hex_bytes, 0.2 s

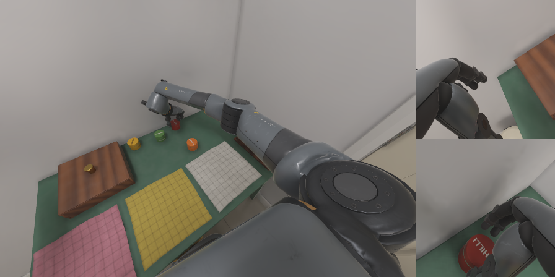R -189 524 592, -10 99 6, 52 0 85, 64, tips 16 6 123, 27 86 125, 6 87 125, -13 40 67. L -555 319 64, 1 100 0, 66 0 -75, 96, tips 17 13 122, 29 -106 123, 6 -107 125, -18 -107 121. Base. Head -26 49. Camera 1378, 0 75 66, 100 0 0

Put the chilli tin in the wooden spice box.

7EF7FF893800800800549800800800800800800800800800800800800800800800800800800000800800800800800800800800800800800800800800800800800
